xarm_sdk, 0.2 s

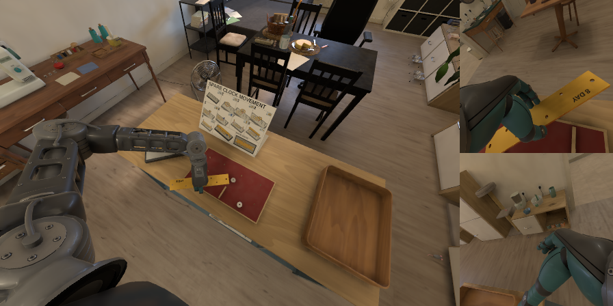R 254 -553 293, 78 25 -57, 9 -95 -29, 96, tips 15 -12 123, 21 106 124, 4 106 125, -13 107 122. L 341 307 111, 12 18 -98, 71 67 21, 42, tips 15 -23 124, 24 -80 126, 6 -80 125, -10 -43 56. Base. Head 36 59. Camera 215 40 786, 42 31 -85, 59 -81 0
right.set_servo_cartesian([254.2, -553.5, 292.8, -153.4, -50.2, -15.4])
right.set_gripper_position(850)
right.move_thumb(14.9, -12.0, 123.1)
right.move_index(21.1, 105.6, 124.2)
right.move_middle(3.9, 106.3, 125.3)
right.move_ring(-12.6, 106.7, 121.6)
left.set_servo_cartesian([340.8, 307.0, 111.0, 167.7, -3.0, 134.1])
left.set_gripper_position(373)
left.move_thumb(15.0, -22.6, 124.1)
left.move_index(23.7, -79.6, 125.5)
left.move_middle(6.5, -79.8, 124.9)
left.move_ring(-9.9, -42.9, 55.7)
base.move(0.0, 0.0, 0.0)
head.move(36.0, 58.7)

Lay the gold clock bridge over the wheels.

right.set_servo_cartesian([254.5, -553.1, 292.6, -153.4, -50.2, -15.5])
left.set_servo_cartesian([345.3, 323.4, 119.8, 168.2, -3.0, 144.5])
left.set_gripper_position(243)
left.move_thumb(17.2, -50.3, 115.1)
left.move_index(22.5, -64.8, 123.3)
left.move_middle(6.0, -65.1, 120.9)
left.move_ring(-9.9, -42.5, 56.1)
